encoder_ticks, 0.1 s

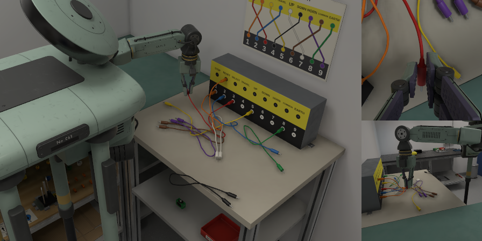R joints -67 105 85 88 -103 -94 -78, 746 208 111, 3 3 -100, -83 56 -1, 11. Torso joints 617. Base. Camera -312 -833 997, 57 58 -58, 73 -68 3
1288,3247,3016,3046,878,973,1159,11,617,0,0,2048

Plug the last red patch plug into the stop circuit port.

1333,3254,2982,2974,881,928,1466,0,618,0,0,2048
